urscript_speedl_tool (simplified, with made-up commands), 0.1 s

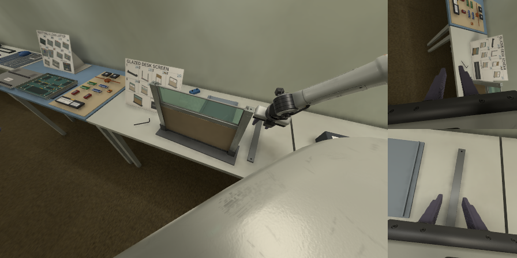R 347 501 451, 18 87 45, 91 3 -42, 53. L -447 225 162, -7 75 66, 27 -62 74, 34. Base. Head -28 50. Camera 583, 0 77 64, 100 0 0

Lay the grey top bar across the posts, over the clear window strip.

right: speedl(in_tool([-0.017, 0.022, 0.106, -0.06, 0.01, 0.01]), a=5)
right: rq_move(150)
left: speedl(in_tool([0.000, 0.000, 0.000, 0.00, 0.00, 0.00]), a=5)
left: rq_move(187)
set_base([0.000, 0.000, 0.00])
set_head([0.00, 0.00])
